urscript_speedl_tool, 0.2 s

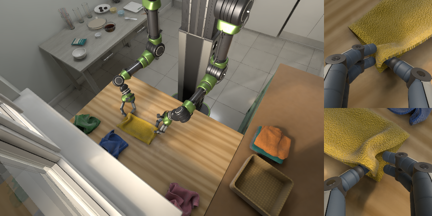R -308 1001 580, -13 67 -73, -97 -24 -5, 14, tips 0 -16 145, 12 15 146, -12 15 146. L -104 1001 454, -64 67 -37, -28 24 93, 5, tips 0 12 145, 12 -11 146, -12 -10 146. Base. Camera 1833, -6 85 53, 100 7 0

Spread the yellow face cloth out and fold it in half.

speedl(in_tool([0.000, 0.015, -0.002, 0.00, 0.00, 0.00]), a=5) # right
rq_move(197) # right
set_thumb([0.000, -0.017, -0.001]) # right
set_index([0.000, 0.015, -0.001]) # right
set_middle([0.000, 0.017, 0.001]) # right
speedl(in_tool([0.001, -0.015, 0.001, 0.00, 0.00, 0.00]), a=5) # left
rq_move(201) # left
set_thumb([0.000, 0.036, 0.001]) # left
set_index([0.000, -0.036, 0.000]) # left
set_middle([0.000, -0.039, 0.000]) # left
set_base([0.000, 0.000, 0.00])
